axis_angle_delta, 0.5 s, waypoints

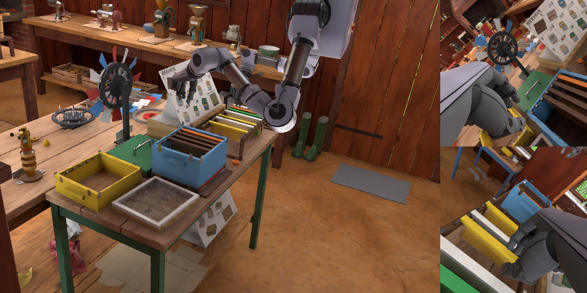R 394 -286 201, 0 11 -99, 0 99 11, 22, tips 15 29 125, 22 65 125, 5 65 125, -11 40 66, -27 38 59. L 431 299 406, 8 -5 -100, -87 48 -9, 23, tips 15 -28 124, 22 -66 125, 5 -66 125, -11 -40 66, -27 -38 59. Base. Camera -189 1627 962, 29 -84 -46, -93 -37 8

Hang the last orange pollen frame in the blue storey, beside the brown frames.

right position: 0.0 0.0 0.0; rotation: -0.94 0.13 0.31 0.1; gripper: 2.2; thumb: 0.0 0.0 -0.1; index: 0.0 0.0 0.0; middle: 0.0 0.0 0.0; ring: 0.0 0.0 0.0; little: 0.0 0.0 0.0
left position: 0.0 0.0 0.0; rotation: -0.53 -0.84 0.10 0.2; gripper: 2.3; thumb: 0.0 0.0 0.0; index: 0.0 0.0 0.0; ring: 0.0 -0.1 -0.1; little: 0.0 0.0 0.0
base: 0.7 -4.2 -6.2
